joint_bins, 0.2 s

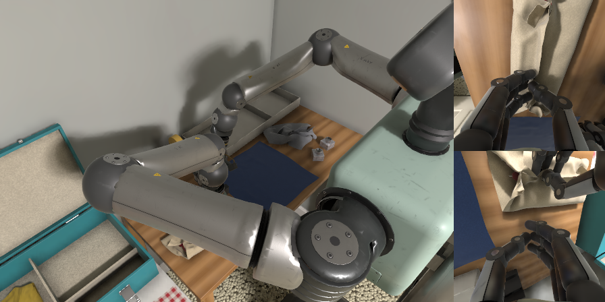R joints 96 14 -113 87 -46 13 78, 547 70 78, -1 40 -92, 1 92 40, 0, tips 0 -6 144, 23 2 146, 0 8 147, -23 2 146. L joints 100 30 -119 117 -64 -7 -6, 445 134 41, 6 0 -100, 100 -1 6, 0, tips 0 7 146, 23 1 145, 0 -10 148, -23 0 145. Torso joints 703. Base. Camera -5 495 886, 53 -50 -69, -70 -71 -3

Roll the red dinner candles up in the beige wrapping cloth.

127 118 126 112 123 141 124 0 128 128 128 128 128 128 128 128 128 128 128 128 129 132 128 135 130 119 130 0 128 128 128 128 128 128 128 128 128 128 128 128 128 128 128 128
